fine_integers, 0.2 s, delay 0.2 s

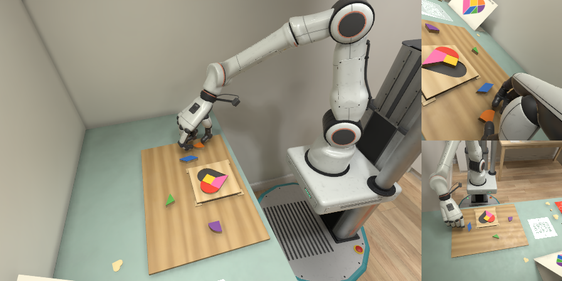R 573 -129 18, 0 0 -100, 90 44 0, 21, tips 23 37 155, 24 96 156, 9 62 105, -14 58 93, -31 56 85. Base. Camera 619 558 649, -11 -74 -66, -98 18 -3
57293,-12931,1839,-16668,-26626,-66,2078,2348,3699,15484,2434,9588,15636,913,6225,10504,-1402,5759,9338,-3060,5561,8474,0,0,0

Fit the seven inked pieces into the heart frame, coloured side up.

57114,-12878,1822,-16644,-26558,18,1352,2448,4199,15484,2434,9087,15636,913,6228,10519,-1400,5764,9324,-3026,5540,8447,-13,-7,0
